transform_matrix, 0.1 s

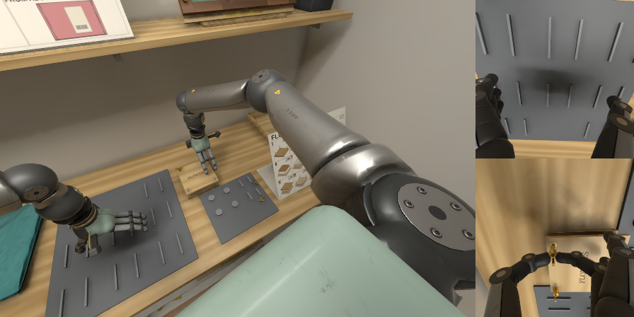R 664 -213 77, 3 -1 -100, -100 5 -3, 6, tips 0 -15 129, 23 82 143, 0 9 130, -23 83 143. L 491 185 106, 0 1 -100, 12 99 1, 126, tips 0 92 134, 23 -90 136, 0 -90 136, -23 -90 137. Base. Head -34 49. Camera 121 -43 695, 54 -37 -75, -56 -83 0
right matrix: -0.053 -0.998 0.028 0.664 -0.999 0.053 -0.012 -0.213 0.011 -0.029 -1.000 0.077; gripper: 0.006; thumb: 0.000 -0.015 0.129; index: 0.023 0.082 0.143; middle: 0.000 0.009 0.130; ring: -0.023 0.083 0.143
left matrix: -0.993 0.116 -0.001 0.491 0.116 0.993 0.008 0.185 0.002 0.007 -1.000 0.106; gripper: 0.126; thumb: 0.000 0.092 0.134; index: 0.023 -0.090 0.136; middle: 0.000 -0.090 0.136; ring: -0.023 -0.090 0.137
base: 0.000 0.000 0.000
head: -0.593 0.850

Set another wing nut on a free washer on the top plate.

right matrix: -0.052 -0.998 0.031 0.663 -0.999 0.052 -0.014 -0.214 0.012 -0.032 -0.999 0.071; gripper: 0.000; thumb: 0.000 -0.012 0.127; middle: 0.000 0.004 0.127
left matrix: -0.993 0.116 -0.001 0.491 0.116 0.993 0.007 0.184 0.002 0.007 -1.000 0.106; index: 0.023 -0.089 0.137; middle: 0.000 -0.090 0.137; ring: -0.023 -0.090 0.136
head: -0.591 0.850
